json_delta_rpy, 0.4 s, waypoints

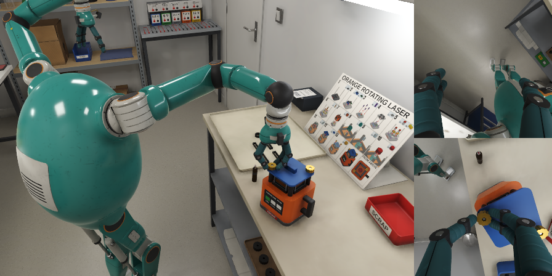R 220 -596 181, 0 0 -100, 71 -71 -1, 20, tips 0 -19 145, 12 18 146, -12 18 146. L 300 300 391, 0 0 -100, 0 -100 0, 126, tips 0 75 145, 12 -74 147, -12 -74 147. Base. Camera -486 -869 772, 67 49 -55, 57 -82 -3

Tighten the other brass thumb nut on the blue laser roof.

{"right": {"position": {"x": -0.1, "y": 0.0, "z": 0.0}, "grip": 0.23, "thumb": {"thumb_x": 0.0, "thumb_y": -4.7, "thumb_z": 0.1}, "index": {"index_x": 0.0, "index_y": 4.0, "index_z": 0.0}, "middle": {"middle_x": 0.0, "middle_y": 4.6, "middle_z": 0.0}}, "left": {"position": {"x": -0.1, "y": -0.1, "z": 0.1}}, "base": {"forward": -0.1, "left": 0.0, "turn_left": 0.0}}
